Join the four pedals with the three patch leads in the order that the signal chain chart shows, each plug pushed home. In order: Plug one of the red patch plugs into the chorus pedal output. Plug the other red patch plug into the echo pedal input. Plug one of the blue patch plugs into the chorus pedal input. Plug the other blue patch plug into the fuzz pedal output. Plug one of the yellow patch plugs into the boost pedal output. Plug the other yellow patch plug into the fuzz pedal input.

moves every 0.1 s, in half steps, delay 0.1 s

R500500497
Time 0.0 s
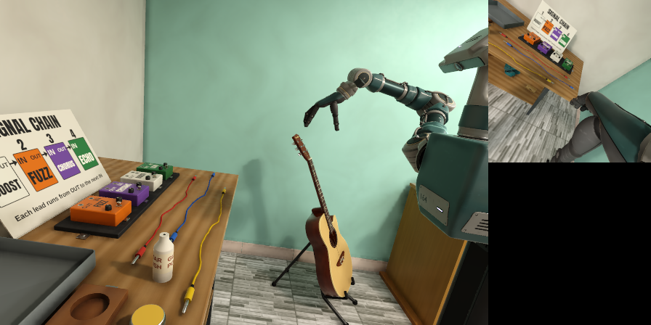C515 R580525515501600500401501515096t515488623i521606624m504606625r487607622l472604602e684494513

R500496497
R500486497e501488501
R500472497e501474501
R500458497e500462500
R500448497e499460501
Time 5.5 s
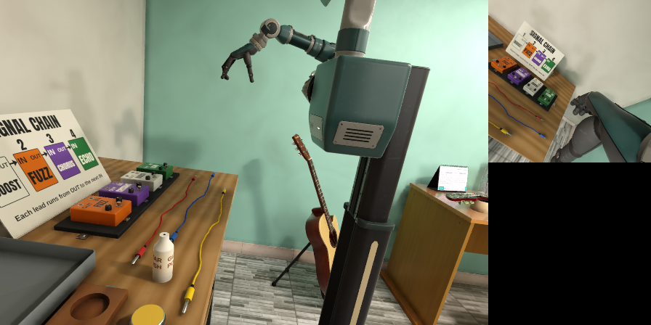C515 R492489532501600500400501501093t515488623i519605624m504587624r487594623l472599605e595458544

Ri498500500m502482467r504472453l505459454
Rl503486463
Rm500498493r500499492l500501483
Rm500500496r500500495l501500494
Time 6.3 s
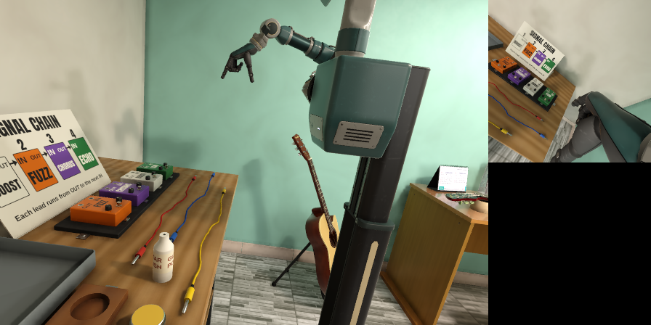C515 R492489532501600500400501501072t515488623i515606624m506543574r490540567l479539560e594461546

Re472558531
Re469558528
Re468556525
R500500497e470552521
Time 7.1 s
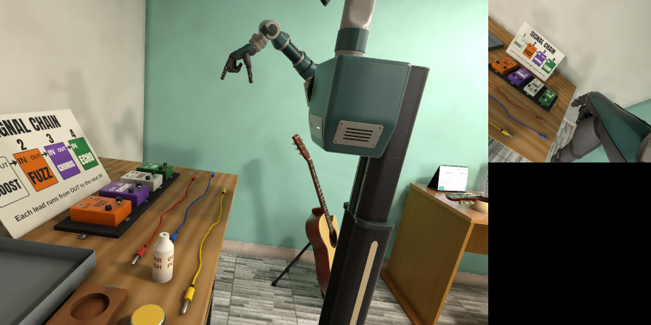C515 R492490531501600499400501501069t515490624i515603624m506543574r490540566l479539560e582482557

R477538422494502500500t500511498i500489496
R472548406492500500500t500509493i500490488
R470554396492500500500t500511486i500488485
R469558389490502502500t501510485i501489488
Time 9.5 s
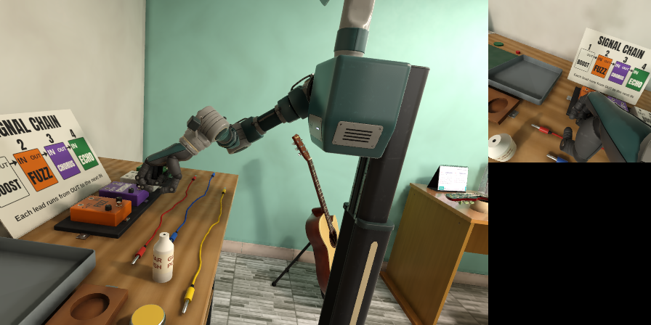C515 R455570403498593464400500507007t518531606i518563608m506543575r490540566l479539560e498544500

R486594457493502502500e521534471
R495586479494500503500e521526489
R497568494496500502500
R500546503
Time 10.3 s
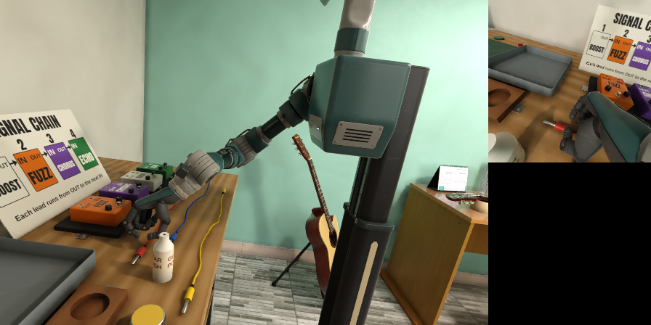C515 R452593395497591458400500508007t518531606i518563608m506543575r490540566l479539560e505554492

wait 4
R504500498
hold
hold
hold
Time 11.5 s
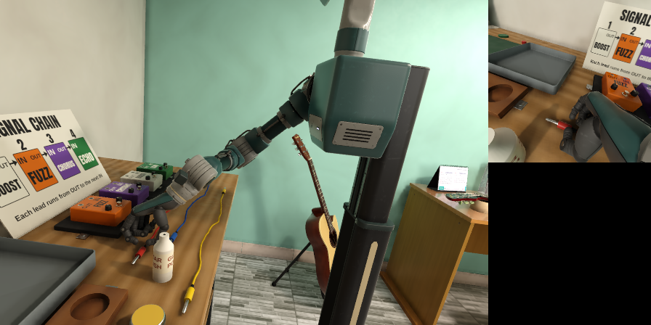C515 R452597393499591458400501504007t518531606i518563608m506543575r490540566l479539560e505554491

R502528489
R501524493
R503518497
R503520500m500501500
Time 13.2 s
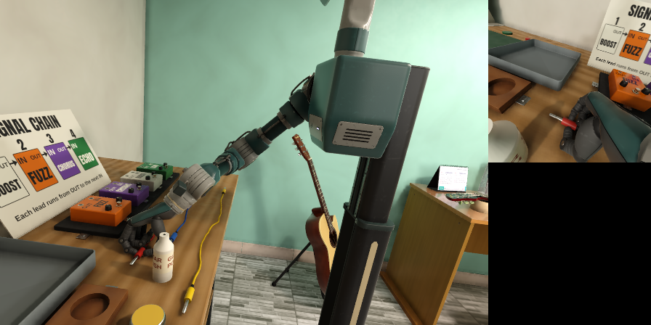C515 R451602391499591458400500501005t518531606i518558608m506543574r490540566l479539560e505555489

Rt500504499i501498498r500500499l500500499
Rt500506498i501496497m500500497r500500497l500500497
Rt500506497i501494496l501500497
Rt500505498i501495497m500500497r500500497
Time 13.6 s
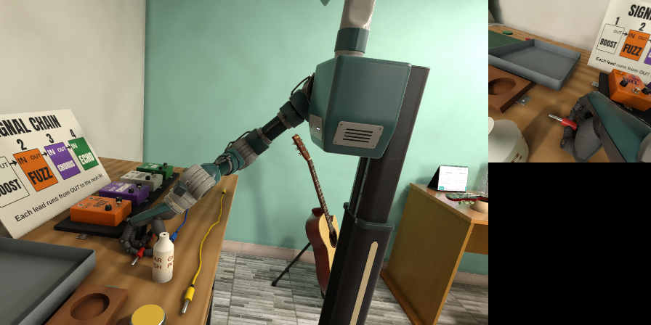C515 R452603391499591458400500501003t518533606i519558608m506544573r490540565l478539559e505555489

Rt500506498i501494497m500500497r500500497l501501498
Rt500505498m500500497r500500497l501500498
Rm500500497r500500497l500500498
Rt500508497i501491496m500500497r500500497l500500498
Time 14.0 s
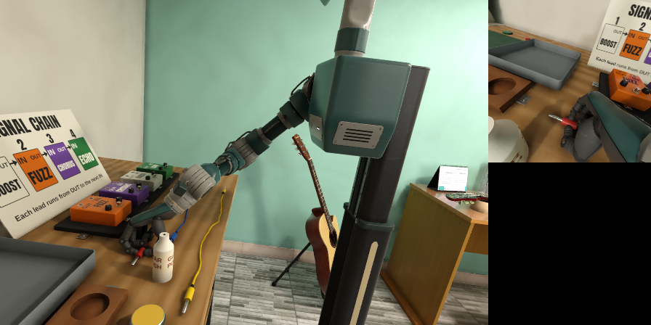C515 R452603391499591458400500501002t518534606i519557607m506544569r490540561l479540556e505555489

R501498499t501512494i502487493m500500497l500500498
R501492499m500500497r500501498l500501498
R501480499m500500497r500501498l500501498
R501464501501500501500t501508497i501492496m500501498
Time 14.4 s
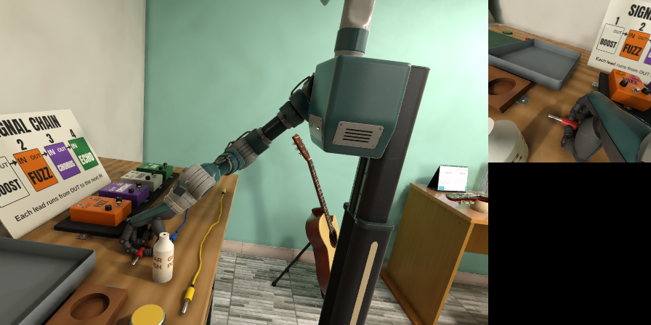C515 R452602391500591458400500501001t518534606i519557608m506544565r490540559l479540553e505555489

R499444504504496504500t501505498i500494497r500501498l500501499
R491428510509492508500l500501499e469466515
R481418521518484516500r499501499e460450523
R473416532525476523500t500507497i501492496r499502499e457440529
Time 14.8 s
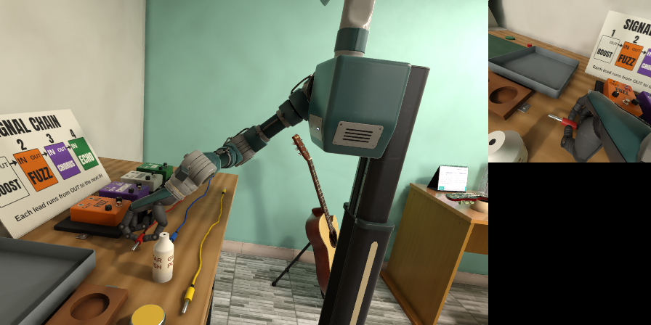C515 R451591392498592460400497499002t518534606i519557608m506545563r490542556l478542551e502552491

R468424541529472527500t500506497i501493497e462438536
R467438551532470530500e471440541
R468452555534470531500e478440548
R468462558534468531500e486444550
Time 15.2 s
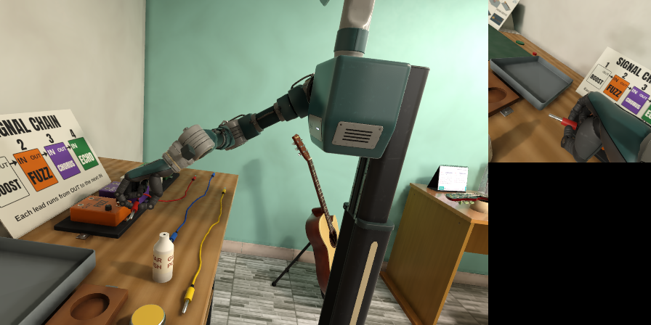C515 R444578400488596476403483481002t518534606i518557608m506545563r490543556l478542551e494539499

R467470559537468531500
R467474559537468531500
R468478561535468533500
R471480561535468533500
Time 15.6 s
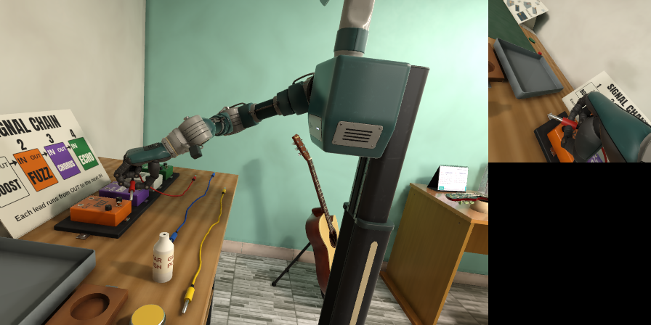C515 R435569415466594497419469450002t518534606i518557608m506545563r490543556l478542551e492528510

R471482561535468533500e511454551
R470484559535468533500
R467484559535468533500
R467486559534468531500t501506497
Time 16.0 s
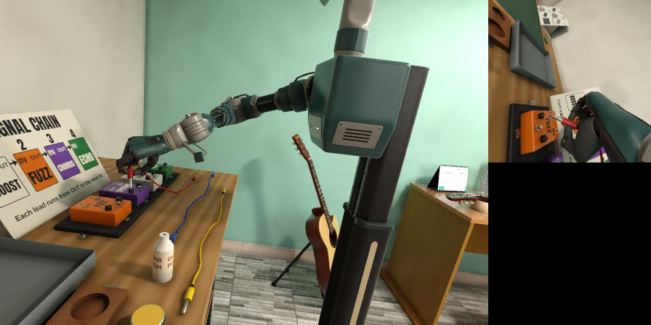C515 R428565429444582509442468425002t518534606i518557608m506545563r490543556l478542551e495519520

R463488558534468531500
R458492557535468533500t501507497i502492496
R451500553535468533500t501508496i502491495
R442508545532470530500
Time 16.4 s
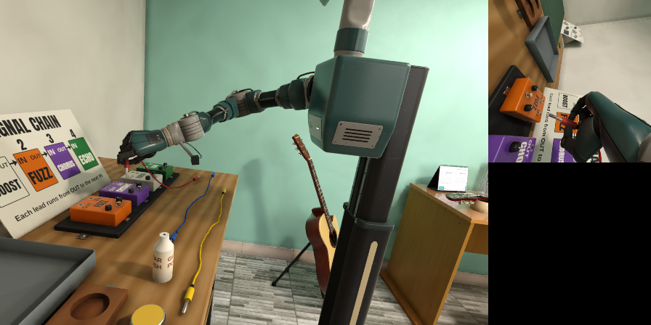C515 R419562442424563512468479408002t518534606i518557608m506545563r490543556l478542551e499513529

R436520531528474526500
R438526517523480519500t500506497i500493496
R449528505518486513500i501493496
R462520500510490509500
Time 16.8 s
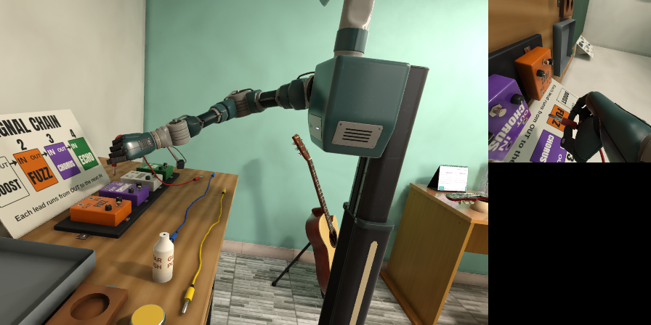C515 R405565449411546507489495401002t518534606i518557608m506545563r490543556l478542551e499513528

R480512501506494505500
R493506499
R499500499500500503500
hold
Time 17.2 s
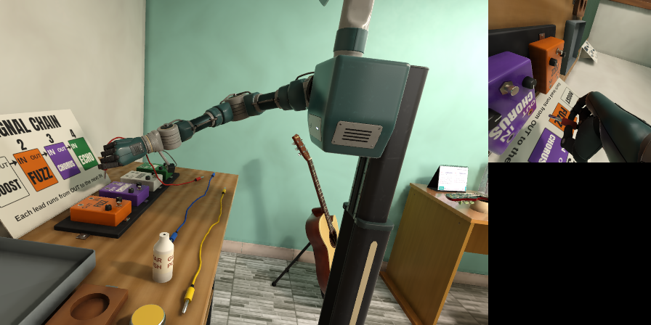C515 R399569449409541505495500400002t518534606i519557608m506545563r490543556l478542551e497517525

hold
hold
R504500498
R506510505
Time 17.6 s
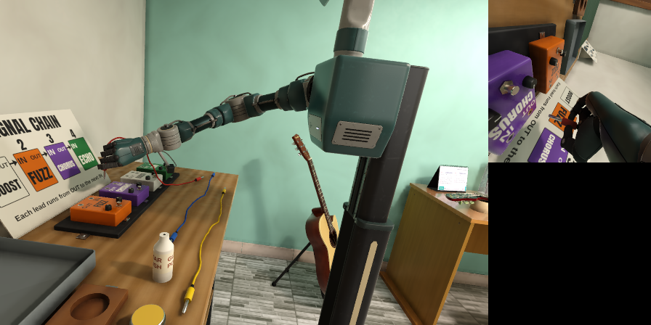C515 R399569449409541505495500400002t518534606i519557608m506545563r490543556l478542551e498518525

R509522511
R510528512
R509526508
R504516501
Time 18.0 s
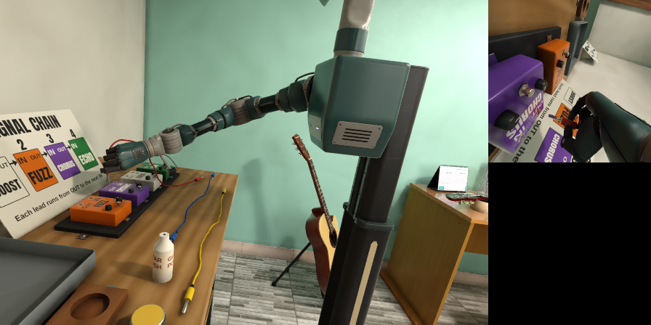C515 R400573452409541505494499400002t518534606i519557608m506545563r490543556l478542551e500521526

R503508497
hold
hold
R501498499
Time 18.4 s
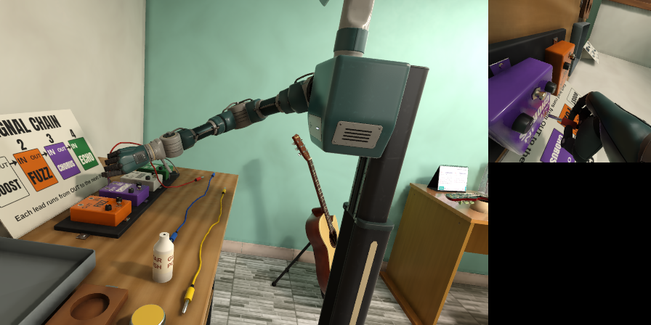C515 R401575452409541505494500400002t518534606i519557608m506545563r490543556l478542551e501524526

hold
R501500499
R501506499
R499512499
R499516499
R501514499
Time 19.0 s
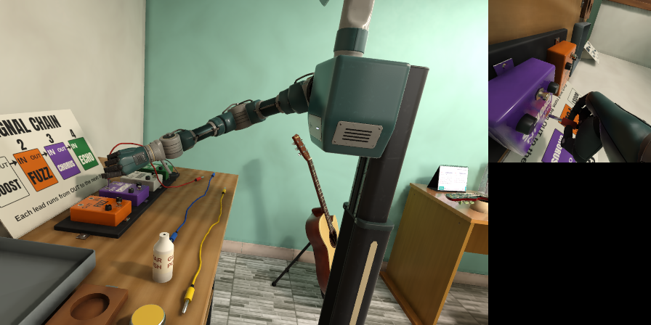C515 R400576452409541505495500400002t518534606i519557608m506545563r490543556l478542551e501526525

R504508498
hold
R501500499
Rt501505498
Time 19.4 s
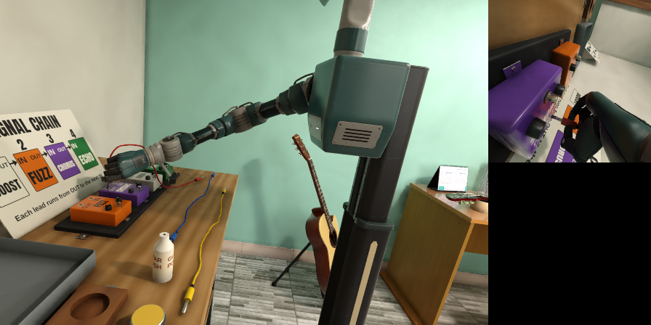C515 R400579452409540505495499400002t518534606i519557608m506545563r490543556l478542551e502528524

hold
hold
hold
R504506498
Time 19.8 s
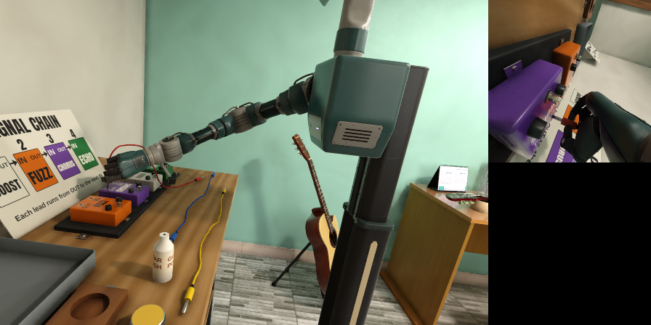C515 R400579452409540505494499400002t519534606i519557608m506545563r490543556l478542551e502528524

R504514498
R504520498501500499500
R503522500i501494497
R501512499t500502499i500498499
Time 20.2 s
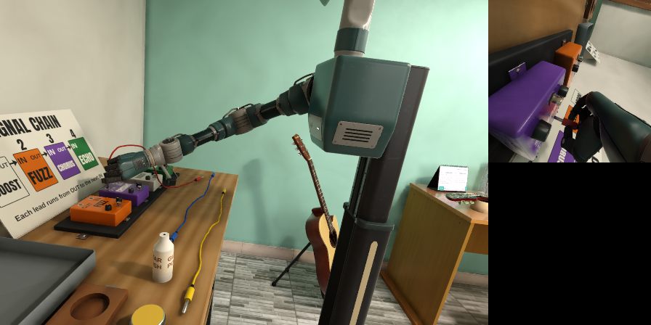C515 R400580452409540505494499400002t518534606i519557608m506545563r490543556l478542551e502530524

R503502500t501499500i500501500
Rt501498500i500501500
Rt501497501i500502500
Rt500497500i500502500
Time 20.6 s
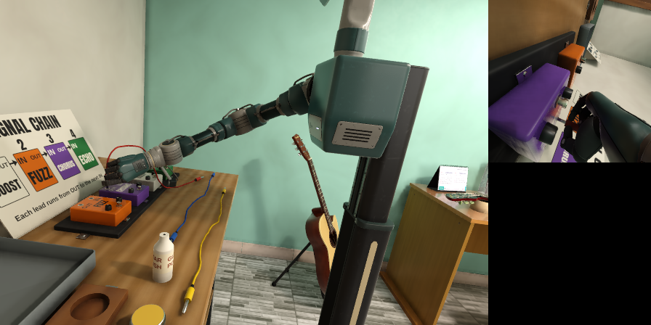C515 R401582452409541505494500400004t518533606i519558608m506545563r490543556l478542551e502530523

Rt499495501i499507500m500500502r500499501l500499501
Rt499498500m500499505r500499502
Rm500498507r500498506l501498505
Ri500501499m500499507r500499504l501499503
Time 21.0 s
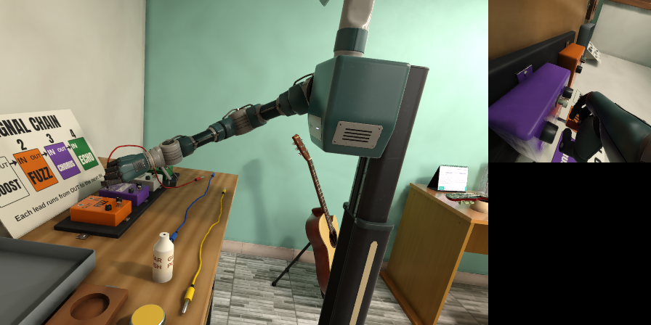C515 R400582452409541505494500400011t518528607i518563608m506545564r490543556l478541551e502530523

R501496499m500500506r500499507l501499506
R500484497r500499505
R500472497t500502500i500498500m500500502r500499504l500499504
R501464496t500503499i500497499l500500501
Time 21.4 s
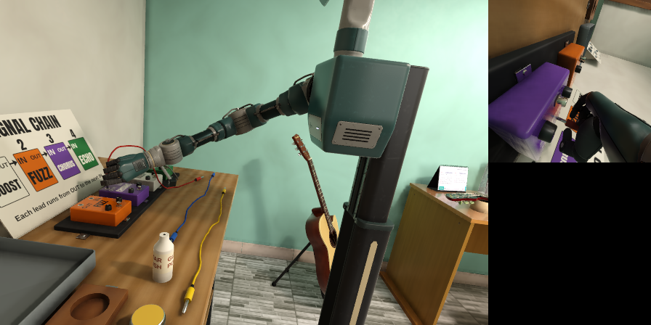C515 R400581452409541505494500400011t518529607i518565608m506543573r490540564l479539558e502529524

R501466499t500502499i500498500r500500501l500500501
R501478499t500502499i500498499l501500500
Rt501505498i501495498m500500497r500500497l501500498
Rt500499500i500499500m500501500r501500500l501500500
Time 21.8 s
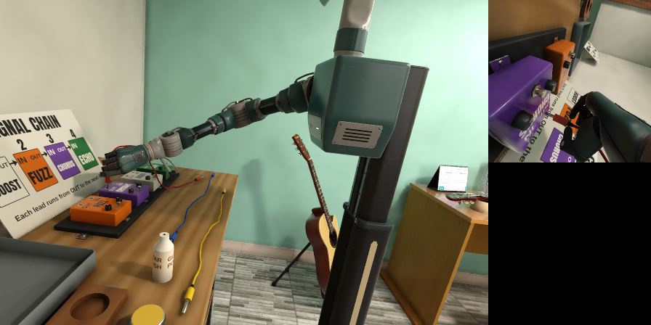C515 R400575452409541505494500400007t518531606i518563607m506543574r490540566l479539560e500523525

Rt500502499i500497499m500500499r500500499l500500499
Rt500506498i501494498m500500498r500501498l500500498
Rt501512495i502489495m500500497r500500497
Rt500499502i500502502m500500503r500500502l500500502
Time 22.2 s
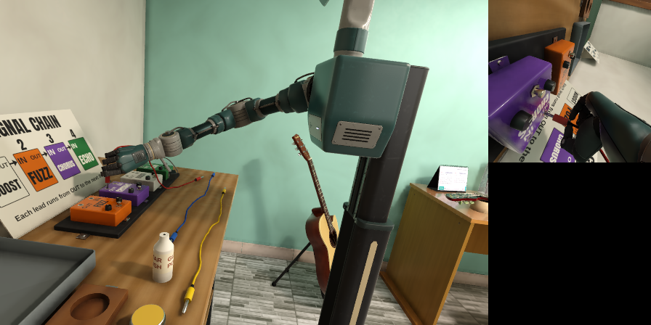C515 R400575452409541505494500400001t518535604i519559606m506543572r490540564l479539558e500523525

Rt500501500i500499500m500500503r500500502l500500502
Rt501504498i501496498m500500498r500501498l500501499
R501500499t501505498i501495498m500500497r500500497l501500497
R503512500t500504498m500500497r500500497l501501497
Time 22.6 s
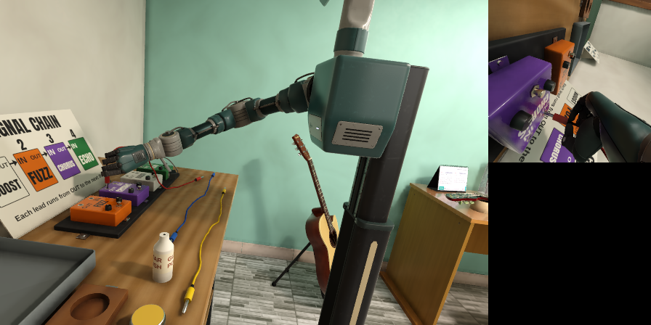C515 R400575452409541505494500400000t518536605i519558606m506543573r490540565l479539559e500523525

R503524500m500500497r500500497l501501498
R504536501t500505498i500495499m500500497l500500498
R503536500t501507497i501493498m500500497r500500497l500500498
R506542500t501508496i501492497m500500497l500500498
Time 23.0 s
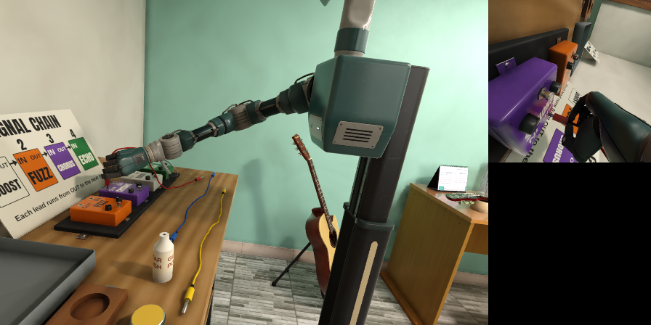C515 R400577452409541505494500400000t518537605i519557606m507543568r490541560l479540555e501526524

R503542500t501510495i502491496m500500497r499501497l500501498
Rt501511494i502490495l500501498
R504532501t501512493i502489494m500501498
Rt502512493r500501499l500501499
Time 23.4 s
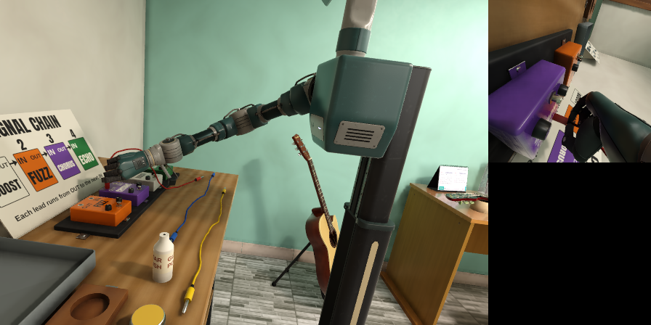C515 R400580452408540505494499400000t517537605i519557607m507543564r490541557l479541552e502530523

Rt502513493i503488494m500501499r500502499
R503530500t501511494i502489495m500501499
R504518498t501508496i501492497
R504502498t501506498i501494498
R504492498t501504498i501496498
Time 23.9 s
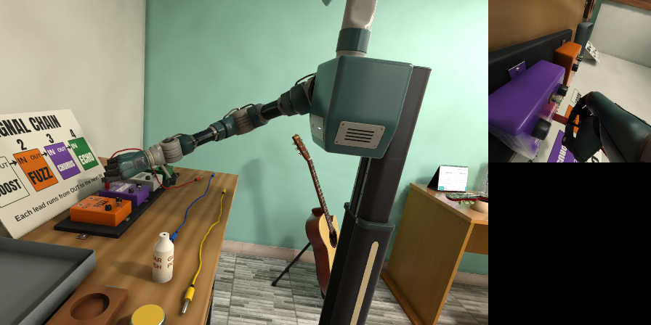C515 R400580452409541505494499400000t517537606i519557607m507545562r490543556l478542551e502529523

R503482497501500501500t500503499i500497499
R503480497t500502499i500498499m500500502r500500501l500499501
R504486498i500499500m500499503r500499502l501499502
Rm500499504r500499503l501499503
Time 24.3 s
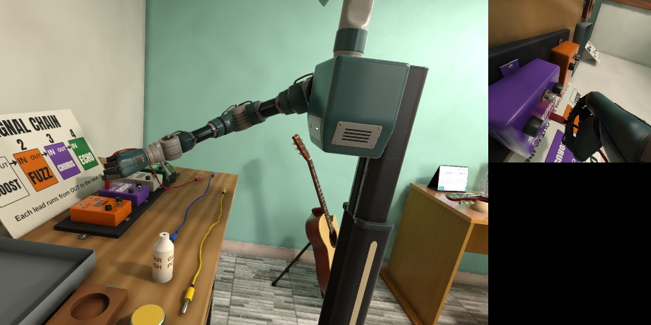C515 R400578452409541505494500400000t518538605i519555606m507545562r490543556l478542551e501526525

Rm500499504r500499503
R501498499r500499503l500499502
Rt500499501i500500501m500500503l500499502
Rt500501500i500499500r500499502
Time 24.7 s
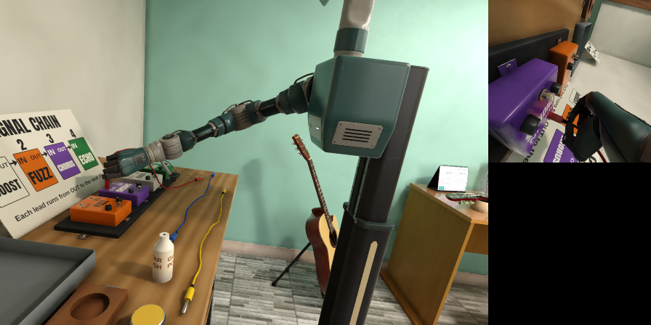C515 R400577452409541505494500400000t518539605i519555607m507544567r490542560l479540554e501526525

Rt500505498i501495498r500500501
Rt500507497i501493497m500500499r500500499l501500499e504512498
Rt501507496i502493496m500500498r500501498l501501498e510518498
R503500500t501507497m500500497r500501497e510520498
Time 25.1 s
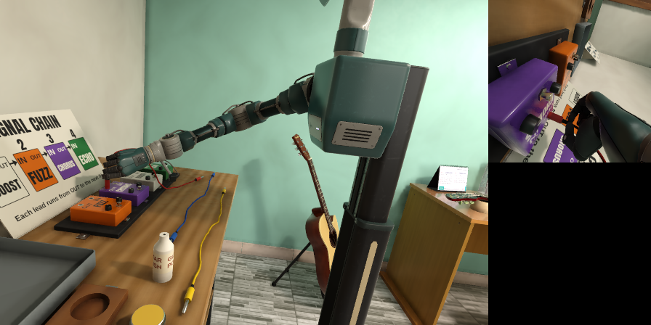C515 R400577452409541505494500400000t518539605i519555608m507544569r490541561l479540555e502526525

Rt501505498i501494497m500500497l500501498e508518497
Rt500506497i500493496m500500497r500501497l500501498e508518497
Rt501507496i501492495e507518495
R501502499t501509495i501490494m500501498l500501498e507518495
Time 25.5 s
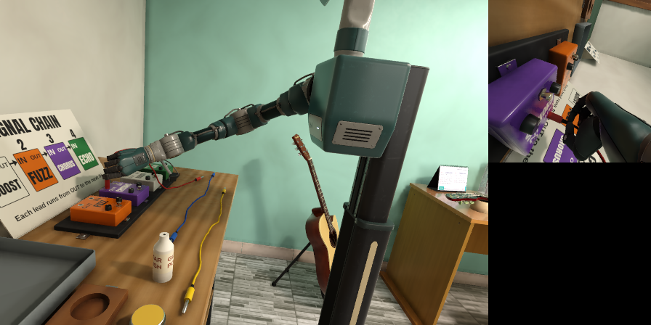C515 R400577452409541505495500400000t517540605i519555608m507544565r490542558l479541553e504530525

Rt501507496i501492495r499501499e507518495
Rt501505497i501494496m500501500r499500500l500500501e507514495
Rt501498500i500501498m500501504r500499502l501498504
Rt500492501i499507499m500501507r500499505l501498507
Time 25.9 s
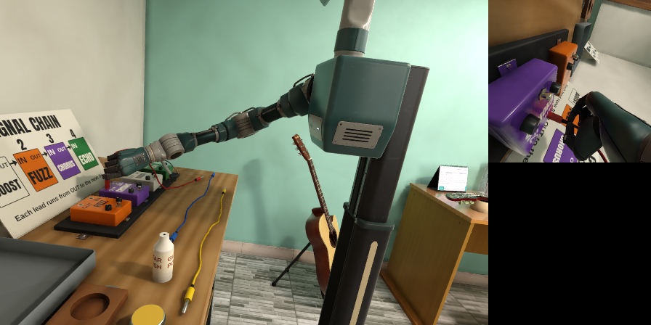C515 R400577452409540505495500400000t517540605i519555608m507545564r490543557l478542552e505533524

Rt500490502i498508500m500498508r500498508l500499504
hold
Rm499499504r500498503l500500502
R504496496t500499500i500501501r500500502
